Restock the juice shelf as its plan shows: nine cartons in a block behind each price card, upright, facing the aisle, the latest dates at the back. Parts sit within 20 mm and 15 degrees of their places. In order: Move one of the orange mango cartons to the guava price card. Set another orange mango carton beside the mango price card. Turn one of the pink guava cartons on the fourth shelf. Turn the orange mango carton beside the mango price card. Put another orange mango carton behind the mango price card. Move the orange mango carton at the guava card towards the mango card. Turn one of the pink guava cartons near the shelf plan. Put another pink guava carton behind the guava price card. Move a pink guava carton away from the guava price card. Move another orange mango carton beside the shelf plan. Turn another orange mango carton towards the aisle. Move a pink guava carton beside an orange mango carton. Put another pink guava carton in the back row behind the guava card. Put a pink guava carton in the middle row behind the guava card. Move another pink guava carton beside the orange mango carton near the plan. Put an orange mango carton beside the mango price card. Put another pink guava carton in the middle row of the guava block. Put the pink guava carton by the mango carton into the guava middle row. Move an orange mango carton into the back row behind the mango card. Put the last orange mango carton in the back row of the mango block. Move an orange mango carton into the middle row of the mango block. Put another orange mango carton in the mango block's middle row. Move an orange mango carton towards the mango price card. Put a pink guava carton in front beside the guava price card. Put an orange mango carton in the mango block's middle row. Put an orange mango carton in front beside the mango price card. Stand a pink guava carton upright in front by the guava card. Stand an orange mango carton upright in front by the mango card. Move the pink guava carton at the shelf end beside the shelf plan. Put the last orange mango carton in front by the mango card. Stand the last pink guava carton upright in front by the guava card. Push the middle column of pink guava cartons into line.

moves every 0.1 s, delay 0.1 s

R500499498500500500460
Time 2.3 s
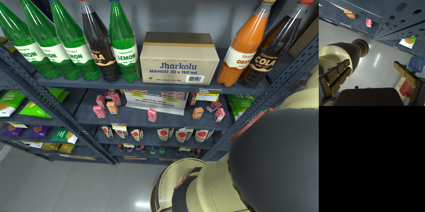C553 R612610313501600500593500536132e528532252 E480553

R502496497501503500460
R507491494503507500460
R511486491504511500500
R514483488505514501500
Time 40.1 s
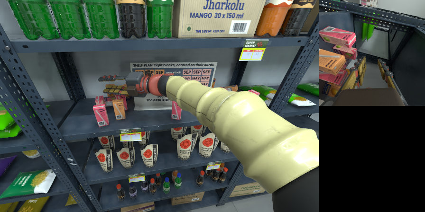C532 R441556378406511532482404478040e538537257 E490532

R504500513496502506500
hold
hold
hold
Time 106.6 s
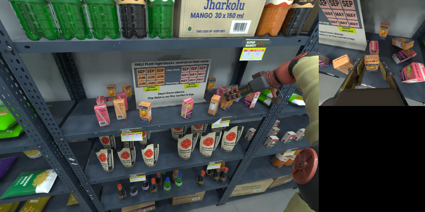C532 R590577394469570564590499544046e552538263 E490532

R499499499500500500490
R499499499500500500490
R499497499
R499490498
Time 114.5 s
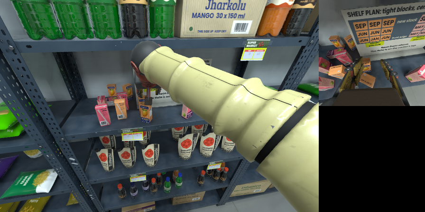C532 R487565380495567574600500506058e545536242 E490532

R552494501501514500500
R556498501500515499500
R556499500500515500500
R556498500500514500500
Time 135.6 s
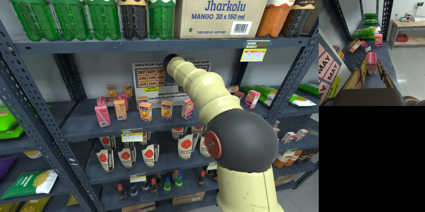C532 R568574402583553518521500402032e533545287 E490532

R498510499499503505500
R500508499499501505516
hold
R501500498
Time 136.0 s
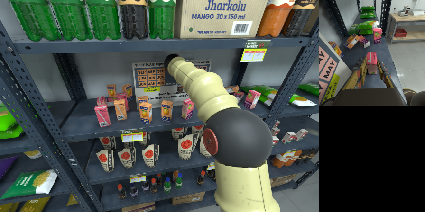C532 R567578402580559514517500402032e533546289 E490532

hold
hold
hold
hold
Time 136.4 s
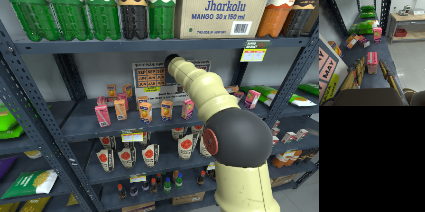C532 R567579402580559514517500402048e533546289 E490532

hold
R496494498500500498500
R492490497501500496500
R490487498501500495500
R494486498501500495500
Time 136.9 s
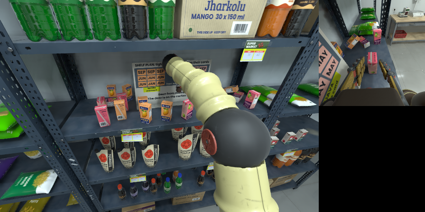C532 R565577402581556515518500402048e532546289 E490532

R502484501501500494500
R511482503501500494520
R520483505501499494500
R527486505502498495500
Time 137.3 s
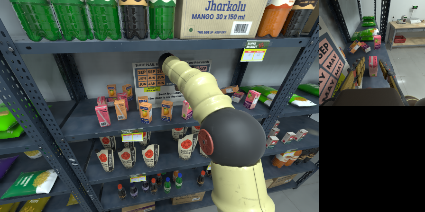C532 R565570403586549515518500402048e531546290 E490532

R534494504502498497500
R540500502501498498500
R545507499500497499500
R548510495500497500500
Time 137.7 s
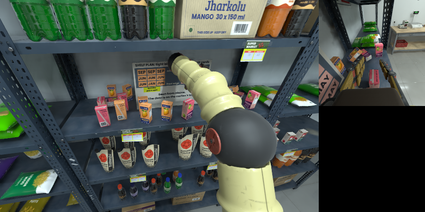C532 R579568405588544518520501402055e535545289 E490532

R548510491500497500500
R544508488500497500500
R535506489
R525504492500498500500
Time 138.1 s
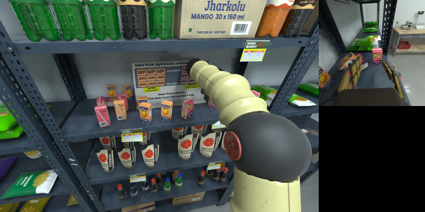C532 R599572402587544522524500403068e540543282 E490532

R513502496
hold
hold
hold
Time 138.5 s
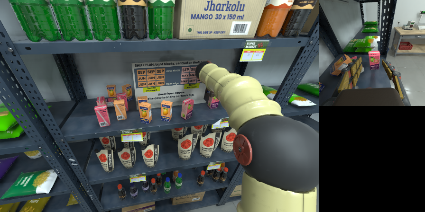C532 R606574401587544523526500403068e542543279 E490532

R500498498
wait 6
R499498499
hold
hold
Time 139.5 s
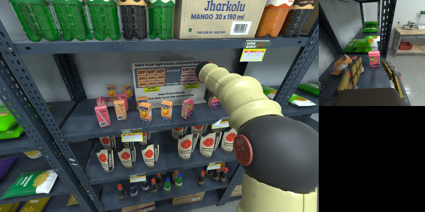C532 R605574401587544523526500403068e542543279 E490532

hold
R511501497
R522504496501499499500
R526507498
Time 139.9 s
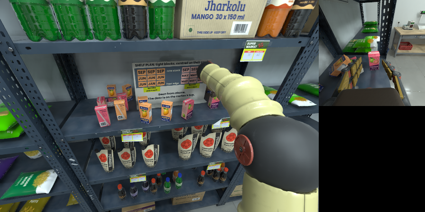C532 R609574400587544523526500403068e543543279 E490532

R524508501
R518507503500499500500
R512504502
R505501499
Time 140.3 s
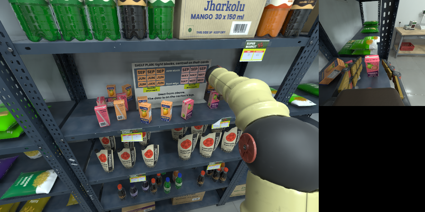C532 R618578401587543525527500404068e545543279 E490532

hold
hold
R499498499500500500460
R499498499500500500460
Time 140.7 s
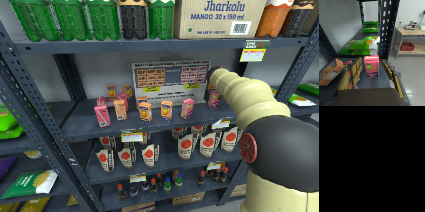C532 R619579401587543525527500404068e545543280 E490532

R500498499500500500460
hold
hold
R499498499500500500460
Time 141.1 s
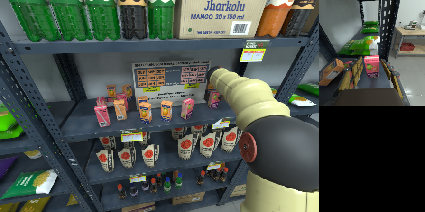C532 R619579401587543525527500404061e545543280 E490532

R499498499500500500460
R500498498500500500460
R500499498501500500490
R500499498501500500490
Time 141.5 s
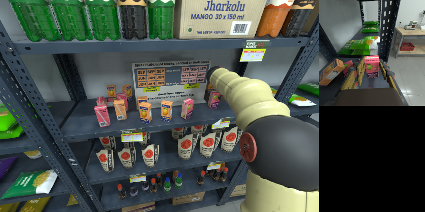C532 R619578401587543525527500404046e545543280 E490532

R499497499500500500490
R499490499
R498482499500499500500
R494481496500497500500
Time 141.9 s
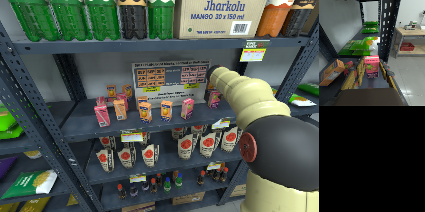C532 R618576401587543525528500404045e545543280 E490532

R491485494500495500500
R493491495500496500500
hold
hold
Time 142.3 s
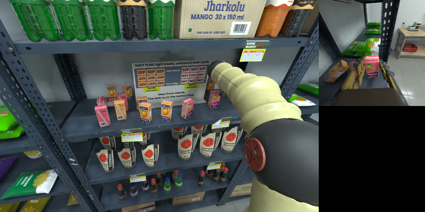C532 R616572400585544529533500405045e545542276 E490532

hold
hold
R499497498
hold
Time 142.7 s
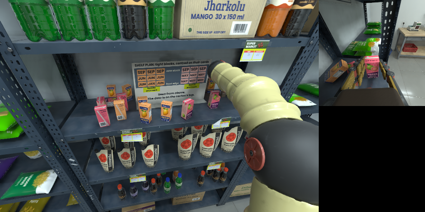C532 R616572400585544529533500405045e545542275 E490532

hold
R493497496500495500500
R485495492499490501500
R477492487499486502500
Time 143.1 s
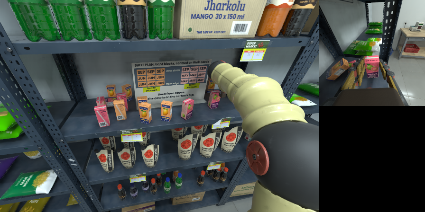C532 R614572399583544533537499407045e544541273 E490532

R472492486499483503500
R471493487498481503500
R471494488498480503500
R470495488498480502500
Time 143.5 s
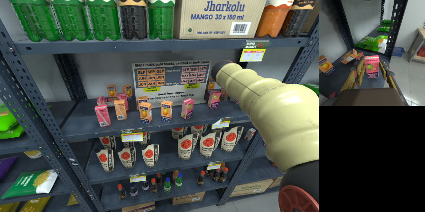C532 R602569395571548552560499420045e542538257 E490532

R470495486499481502500
R470495486499481502500
R469496486499480502500
R468497487499480502500
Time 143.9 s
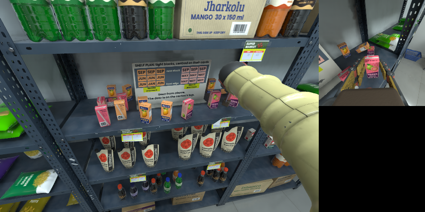C532 R589568389552550570581499441045e540538239 E490532

R468498488500481501500
R466499490501480501500
R465501493501480501500
R466502496501481501500
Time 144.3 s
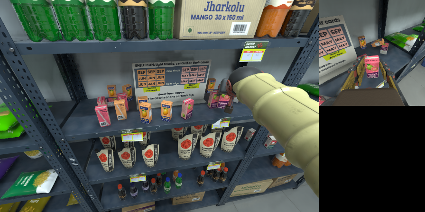C532 R574568385529550582594500467045e538539226 E490532

R467503500501481501500
R471504505502482500500
R476505509503484500500
R483505513503486500500
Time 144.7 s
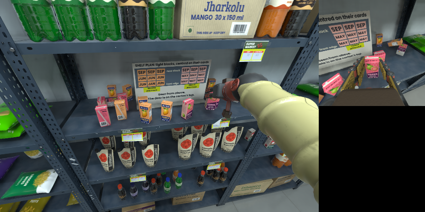C532 R561571386506548587600501493045e536539223 E490532

R489504515502487500500
R494503515502489500500
R497502513502492500500
R499500507502496500500
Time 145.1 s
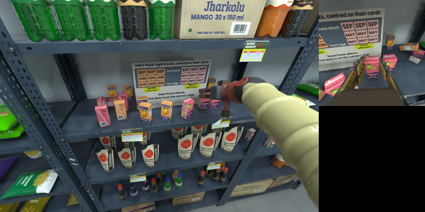C532 R556573392491546588599500510045e537539229 E490532

hold
hold
hold
hold
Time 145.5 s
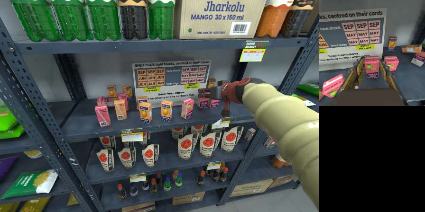C532 R556573393489545589599500512045e537539231 E490532

hold
hold
hold
R501500502501498499500
R502503506501497499500
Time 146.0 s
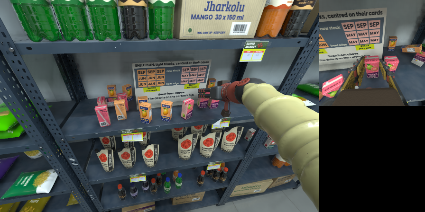C532 R556574393489545589599500512045e537539231 E490532

R503506507501497500500
R503506506501497500500
R504506502
R505506500501500500510
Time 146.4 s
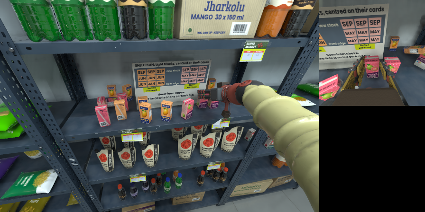C532 R556577397485544588599499517045e538540235 E490532

R503503498501500500505
hold
R500499499
hold
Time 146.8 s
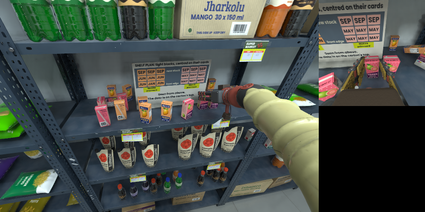C532 R557579397485543589599499517046e538540236 E490532

hold
hold
hold
hold
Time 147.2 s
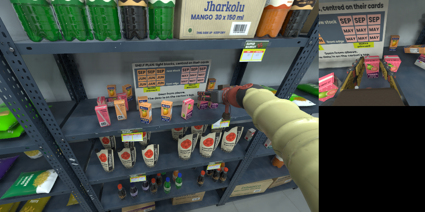C532 R557579397485544589599499517050e538540236 E490532

hold
R502495493
R503492487
R503489482
R505489482500501500518
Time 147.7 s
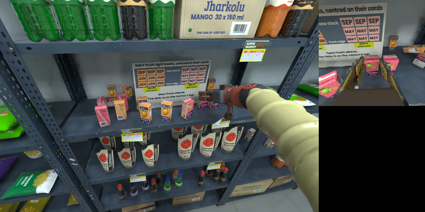C532 R558577393485543589599499517050e537540233 E490532

R510491486499504500500
R515494491498508499500
R522494495497512499500
R528494496497514499500
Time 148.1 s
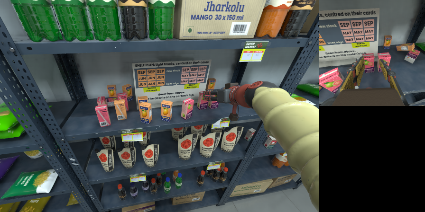C532 R563574389493545589600498509053e535540228 E490532

R533495498497516499500
R535496499497517500500
R537497501498518500500
R538498501499518499500
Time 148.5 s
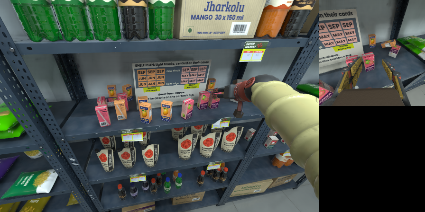C532 R577572388514549586599498485068e535539229 E490532

R536501503499516500500
R533504507499515500500
R530510515498515501500
R527514522498515502500
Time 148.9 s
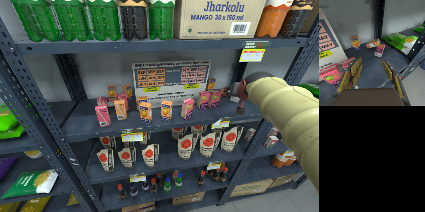C532 R591574391533551580593498463068e537537235 E490532

R526519528498515503500
R526520531498514503500
R522518527498512503500
R515512519499508502500
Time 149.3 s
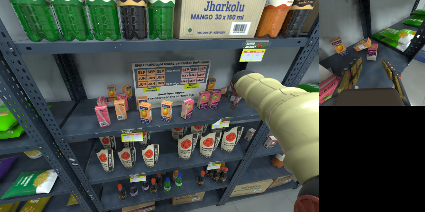C532 R602582403546556569583500445068e542537252 E490532

R507505508500504500500
R502500500
R499498498501500500500
hold
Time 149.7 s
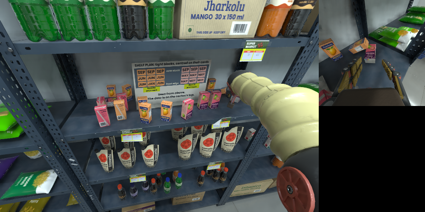C532 R605585407549556567580501440068e544538260 E490532

hold
hold
hold
R504497510501502499500
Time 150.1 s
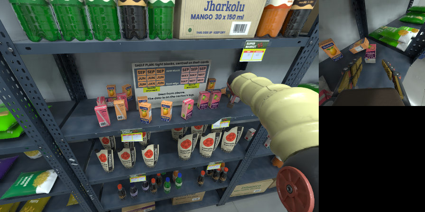C532 R605585407549556567580501440068e545538260 E490532

R508496521502504498500
R509497525503504498500
R509496520504503497500
R508497511503503498500
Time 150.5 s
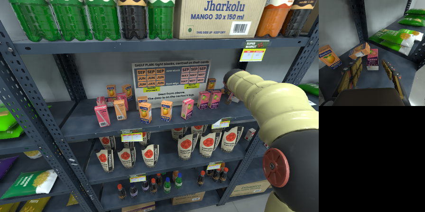C532 R608584416553553566577501436068e546540267 E490532

R505501504500504499500
R502506499496503501500
R498511496494502503500
R498512496494502504500
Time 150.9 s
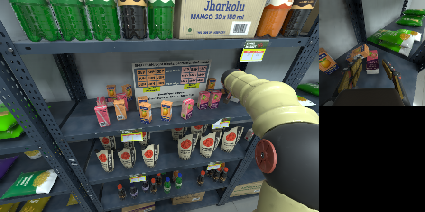C532 R610587418556555562574500433068e547541273 E490532

R499511497495501504500
R503510501
R505507504499500501500
R503503503
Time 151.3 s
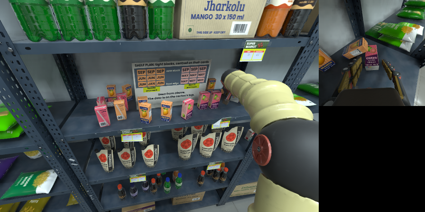C532 R611592418554561558573499432068e548542276 E490532

hold
hold
R500498498500500500460
R500498499500500500460
